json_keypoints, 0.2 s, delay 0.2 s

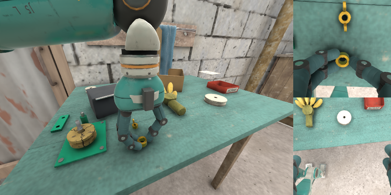R 262 -397 328, 42 1 -91, 5 -100 1, 126, tips 0 -75 146, 12 74 147, -12 74 147. L 343 -55 21, 0 0 -100, 10 -99 0, 13, tips 0 19 145, 12 -12 147, -12 -12 146. Base. Head -15 26. Camera 186 -24 202, 87 -24 -43, -26 -97 0
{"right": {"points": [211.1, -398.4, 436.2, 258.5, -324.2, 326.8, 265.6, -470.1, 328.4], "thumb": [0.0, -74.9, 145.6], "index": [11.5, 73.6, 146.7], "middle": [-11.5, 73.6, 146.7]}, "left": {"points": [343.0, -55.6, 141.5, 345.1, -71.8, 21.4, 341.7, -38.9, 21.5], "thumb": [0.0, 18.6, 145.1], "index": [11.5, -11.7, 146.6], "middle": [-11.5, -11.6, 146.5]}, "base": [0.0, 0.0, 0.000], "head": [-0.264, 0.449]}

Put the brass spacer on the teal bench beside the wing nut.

{"right": {"points": [211.1, -398.4, 436.2, 258.5, -324.1, 326.8, 265.6, -470.0, 328.3], "thumb": [0.0, -70.9, 145.6], "index": [11.5, 69.6, 146.8], "middle": [-11.5, 69.6, 146.8]}, "left": {"points": [343.1, -54.5, 135.6, 344.6, -64.4, 15.6, 342.6, -44.5, 15.6], "thumb": [0.0, 13.7, 143.5], "index": [11.5, -6.1, 144.2], "middle": [-11.5, -6.2, 144.1]}, "base": [-0.1, -0.1, 0.000], "head": [-0.267, 0.449]}
